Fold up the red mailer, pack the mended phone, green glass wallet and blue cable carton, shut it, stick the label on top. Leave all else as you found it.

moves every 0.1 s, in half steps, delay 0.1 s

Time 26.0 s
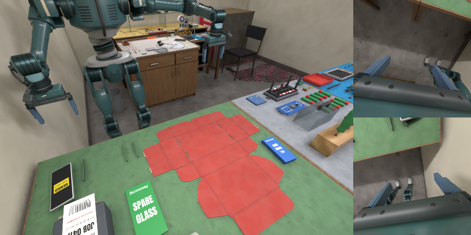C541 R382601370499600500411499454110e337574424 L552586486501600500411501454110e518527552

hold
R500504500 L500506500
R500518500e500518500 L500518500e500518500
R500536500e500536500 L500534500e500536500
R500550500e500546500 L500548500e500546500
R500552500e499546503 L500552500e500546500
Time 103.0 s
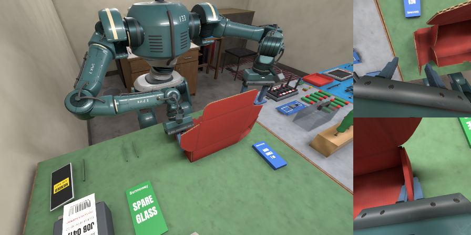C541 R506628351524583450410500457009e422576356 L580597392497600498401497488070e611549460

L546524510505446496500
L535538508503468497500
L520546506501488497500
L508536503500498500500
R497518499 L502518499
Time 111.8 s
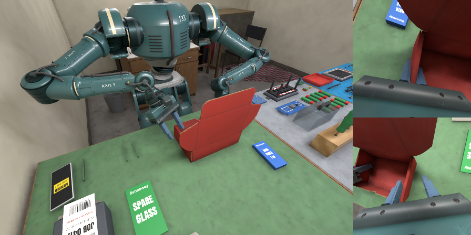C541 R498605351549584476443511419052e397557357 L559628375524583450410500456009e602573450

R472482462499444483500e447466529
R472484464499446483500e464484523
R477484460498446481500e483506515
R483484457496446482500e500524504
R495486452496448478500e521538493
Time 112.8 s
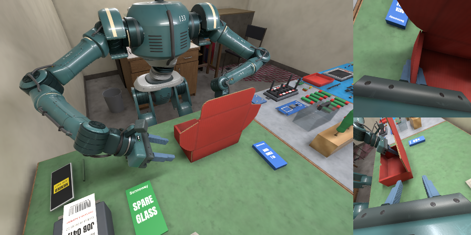C541 R495597324576556533536506407052e399561357 L559628375524583450410500456009e602573451

R563508513497492493500
R525506539e488498503
R496504554
R490502560500502500500
R506502561
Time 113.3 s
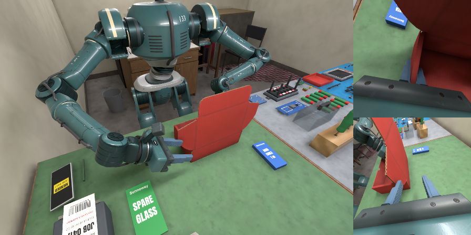C541 R505597328578550538544500410052e406564355 L558628375524584451410500456009e602573450

R525500554
R542502544
R554502530
R555502519500500500492
R546502510
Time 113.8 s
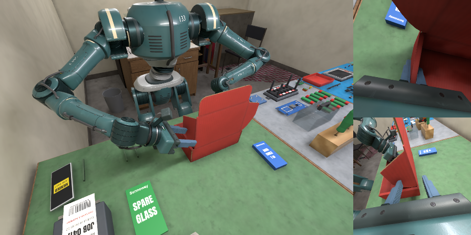C541 R511597341578550538544500410052e404566356 L558628375524584451410500456009e602573451

R535502504500502500492
R526502499 L502524504498500496500
R522502494500500500492
R517502490e516494492
R512500492500500500492
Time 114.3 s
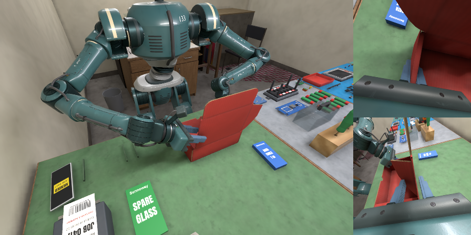C541 R519598342578550538544500410031e410567355 L559628375524584450410499456009e602573451

R506500495
R503502497500502500492
hold
R501502497500500500493
hold
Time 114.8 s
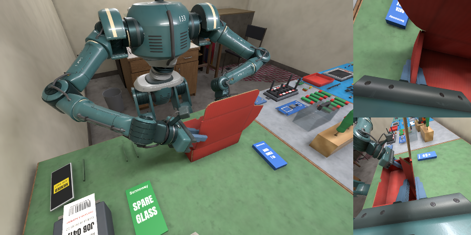C541 R521597341578550538544500410016e411566354 L559628375524584451410500456009e602573451

R502502499501500502497
hold
R503502497500502500500
R503502497
R503502497500502500497
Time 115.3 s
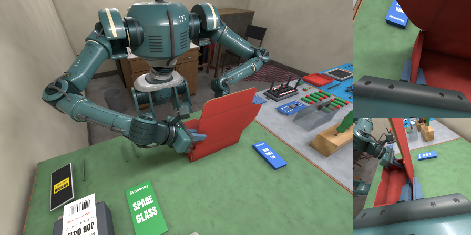C541 R521597341578550539544500410007e412566354 L559628375524584451410500456009e602573451

hold
hold
hold
L501508502497500497521
L501490502497502499500
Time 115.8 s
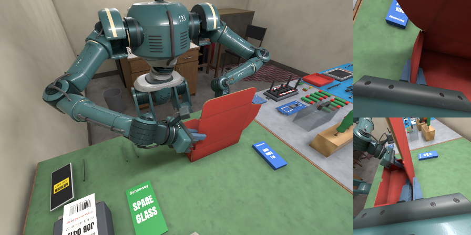C541 R521598342577550540545501411006e412566354 L559628375524584451410500456009e602573451

L497464508500508500500
L494440516502514504500
L492424526503524507500e530446528
L497420532505534511522
L514434525501548513500
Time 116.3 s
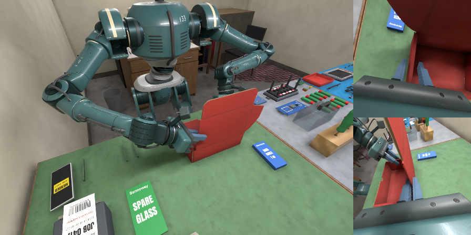C541 R521598341578550538544500410006e412566354 L557615379514586450405497468034e606566454

L531454514495560513500
L545470506490562511500
L547478502487558510500
L546482499486556509500
L544482500486554509500
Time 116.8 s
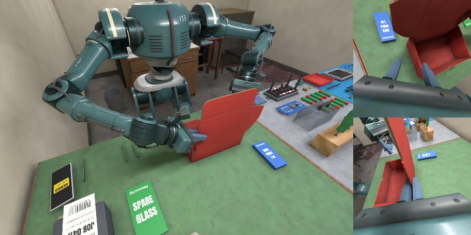C541 R521598341578550538544500410006e412566354 L567604382479582447403487519052e612551476

L543482502487554510500
L544484500485556511500
L545484492483558510500
L543482478477556513500
L540482453472554515500
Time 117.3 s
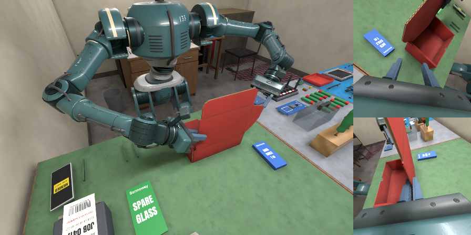C541 R521598341578550538544500410006e412566354 L579600381448572455425486564052e612549481

L536488430468548517500
L530492411465540516500e484540389
R500500500 L512496411469530514500
L476500425480518509500
L451506456491508504500
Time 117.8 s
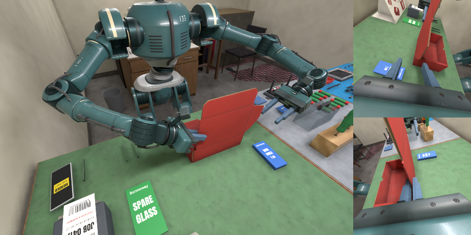C541 R521598341578550538544500410006e412566354 L586597362423551462455498589052e609559457

L453506502
L452506535
L448506544
L445506534
L444506517e506494523
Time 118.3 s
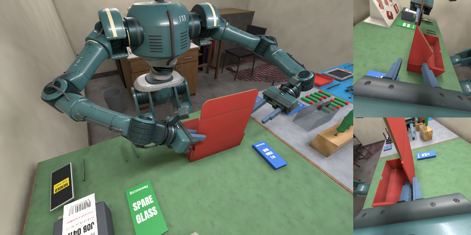C541 R520597340578550537543500410006e411566354 L575597365422549463457500590052e609561459

L443504500
L444502484
L451500474500500500493
L462500476
L463500477500502500492
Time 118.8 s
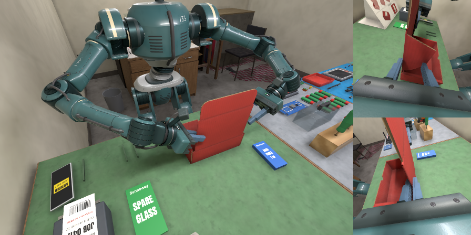C541 R519598340578551538543500410006e411566354 L562598363423550461455500589045e609561459

L464500479500504500492
L465500481499504503492
L467500482500506504492
L466500485500506504492
L466500487499508503492
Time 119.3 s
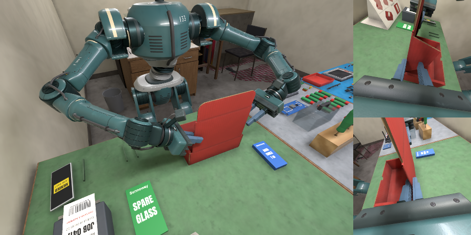C541 R518598339577552537543500410005e410565354 L561598360424552460453500588026e608562456

L464500493497508503492
L464500494497508503492
L463500495500506504492
L464500494500506504494
L463500495498506505496
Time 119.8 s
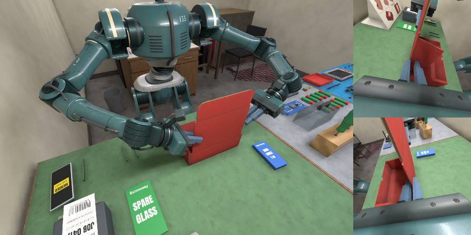C541 R517598339577552537543500410006e409565354 L561598359424552460453500588009e608562455

hold
L463498495499506503497
hold
hold
hold
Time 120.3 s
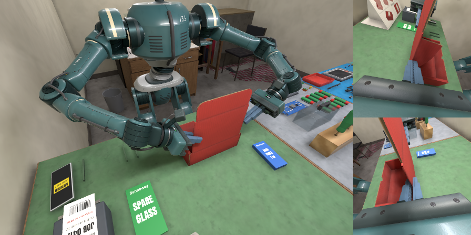C541 R517598339577552538544501410006e410565354 L561598359425552460454501589000e608562455

L462500493498506505500
hold
hold
L481498502
L502494510e502496504
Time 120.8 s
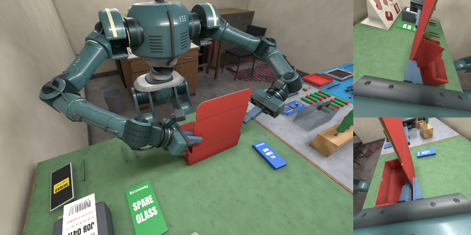C541 R517598339576552538544501410006e410565354 L561598359424552461454501589000e608562455

L520494515
L529496515499504503540
L540500515501502502540
L550504512500500500540
L551506510500500500540
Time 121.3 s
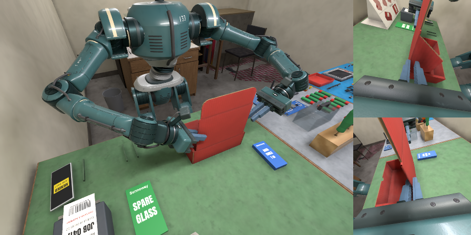C541 R521598341577550538544500410006e412566354 L568597363422550462457500590011e608561458

L544506509500500500540
L529504506
L515502504
hold
hold
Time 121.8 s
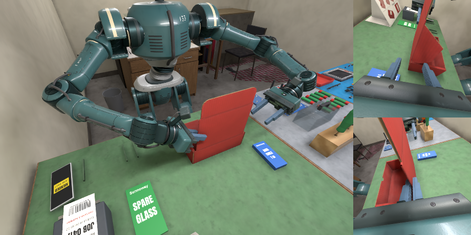C541 R521598341578550538544500410006e412566354 L577598365422550462457500590060e609561459

hold
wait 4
L475500503500502500497
L450500501500506500500e500498496
L438500495e499500487
L443500487e497502488
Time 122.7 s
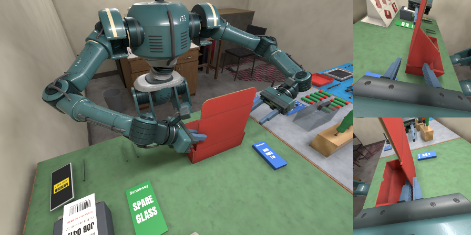C541 R521598341578550538544500410006e411566354 L571598365421550464459500591057e609561459

L450500481
L459500479500500500492
L471500480
L479500483500500500492
L487500486
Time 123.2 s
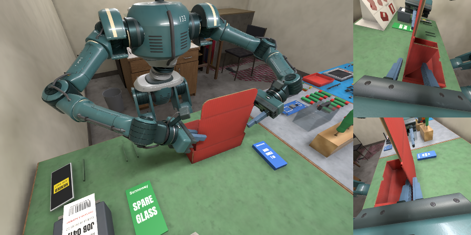C541 R521598341578550538544500410006e411566354 L560598360421550465459500591049e607562454

L491500486500498500492
L496500486
L497500488500500500492
L498500492
L498500496500500500492
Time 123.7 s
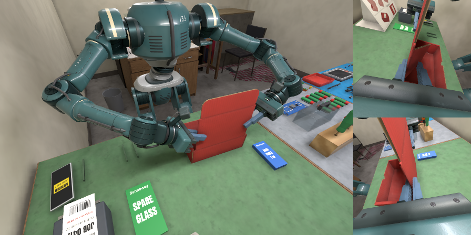C541 R521598341578550538544500410006e411566354 L558598357421550465459500591026e606563451

hold
L498500501500500500492
hold
L500500500501500502495
hold
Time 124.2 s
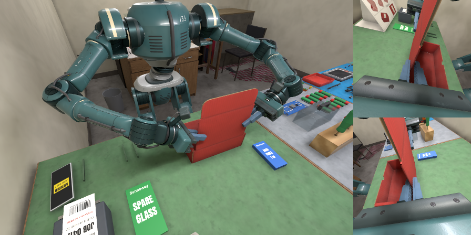C541 R521598341578550538544500410006e412566354 L558598357421551465459500591008e606563450

hold
hold
L500500500500498500497
hold
hold
hold
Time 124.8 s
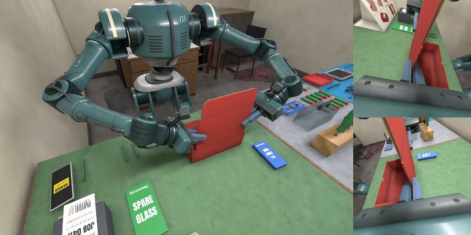C541 R521598341578550538544500410005e412566354 L558598357421550465460500591006e606563450

R496500502500502500500 L503500503
R492500502500504500510 L507500506498498501507
R489500501500504500507 L510500508
R487500500500504500517 L511500510500498500516
R481500498 L515500513
R472498493500502500540 L524498518502500499540
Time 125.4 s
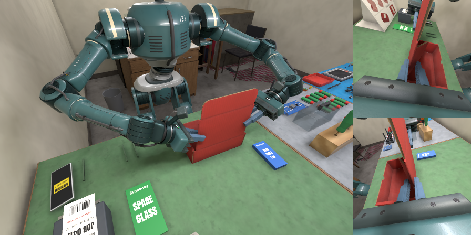C541 R519598341579550536542500409014e409566355 L560598358421550464459500591022e607563452

R457490489499502503538 L539490526502502495500
R443480487497502508500 L550478532503502492500e516470530
R430472482497504512500 L559466537504500489500
R422472479497506517537 L554464537506500489500
R411486475501518522500e439456521 L538474524504500489500
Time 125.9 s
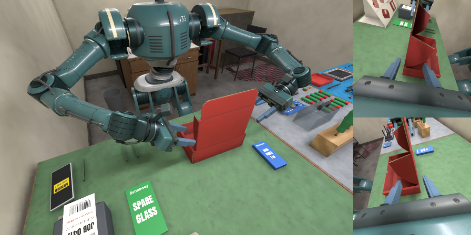C541 R509595339577554534540500408055e399562357 L569595365423554466460500591058e610558459

R403504472505530524500e433458531 L516488510
R393520468509538529500e430458539 L503498503
R389528465510542531500
R387532466510546531500
R386532469510546531500
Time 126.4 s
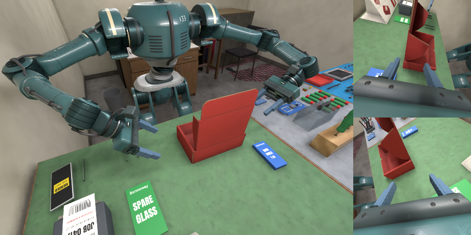C541 R481595330569571516512511401088e382551365 L575590369426559467459500591062e611555462

R384532468510546531500 L500500500
R386532467510546531500
R384532468512546530500
R384530468512546532500
R382530469511546533500
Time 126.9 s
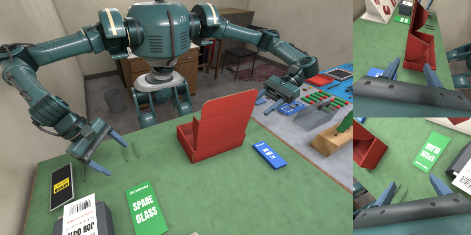C541 R450604321550587498466517407088e371545376 L575590369426559467459500591062e611555462

R383530470510546531500
R381530471510548531500
R384528472510546531500
R389526474510544531500
R400524478508540527500
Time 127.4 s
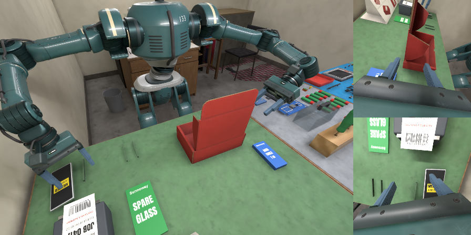C541 R419611313520597491427509432088e368543380 L575590369426559467459500591062e611555462

R433516484506526517500
R468508493502512510500
R490502498
hold
R500500500500500500500
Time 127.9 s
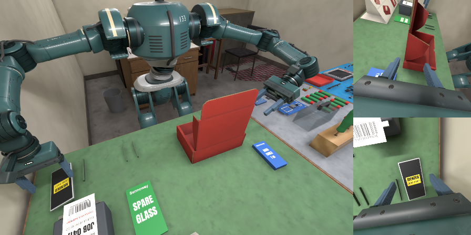C541 R404615310504600493414500449088e368544379 L575590369426559467459500591062e611555462

hold
R500506500502500499500
R498532505513500494500
R495560513523498492495
R495562513521498493500e520514476
R497548508514500496500
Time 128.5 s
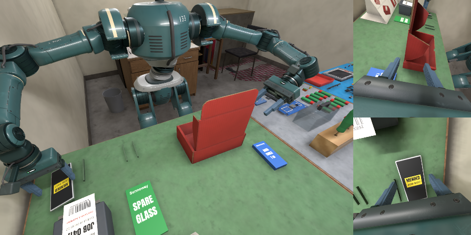C541 R403623312508600503414509449083e371546377 L575590369426559467459500591062e611555462

R502532504505500497500
R502526504502500499493
R501516502
R500506500500500500493
hold
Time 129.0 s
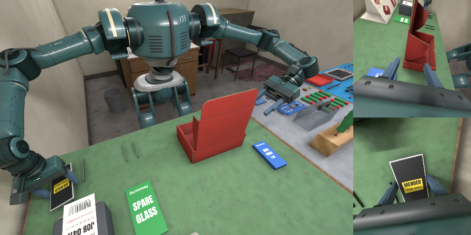C541 R403630312510599507414512450072e373548374 L575590369426559467459500591062e611555462

R502502499500500500493
hold
R502496499500500500493
R505468502496500506500
R511436506492498512500
R525426515491494513500
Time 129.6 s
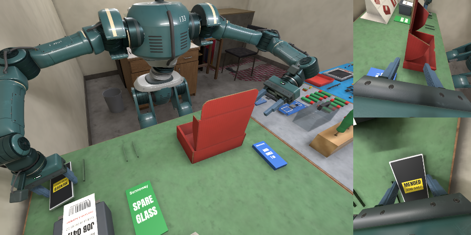C541 R404626313507600505414509449072e373548374 L575590369426559467459500591062e611555462

R541436523492488510500
R563458537494476507500
R585474551497468503500
R597484559498464501500
R604488562500460500500
